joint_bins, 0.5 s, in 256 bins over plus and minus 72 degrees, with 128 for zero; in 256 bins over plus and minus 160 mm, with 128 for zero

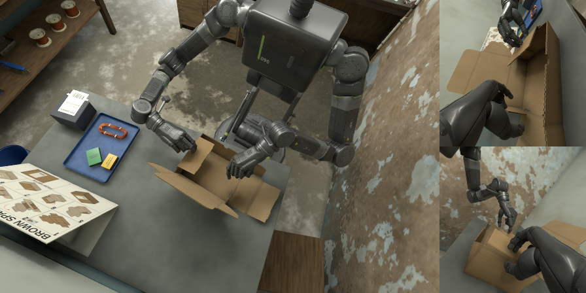R joints 35 36 -26 86 114 -73 -72, 467 -127 91, 3 61 -79, 4 79 61, 26, tips 15 26 124, 24 67 125, 6 68 125, -10 40 66, -21 39 60. L joints 29 28 -40 128 15 -77 -1, 457 87 85, 46 17 -87, -64 74 -19, 39, tips 15 -10 124, 15 -84 125, 7 -44 74, -10 -40 66, -21 -39 59. Torso joints 274. Base. Camera 724 132 900, -37 -19 -91, -53 85 4

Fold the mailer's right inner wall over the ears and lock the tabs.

128 128 128 128 128 128 128 67 128 128 128 128 128 128 128 127 127 128 128 128 128 128 128 132 103 136 121 110 89 166 104 128 128 128 128 128 128 128 128 128 128 128 128 128 128 128 128 128 128 128
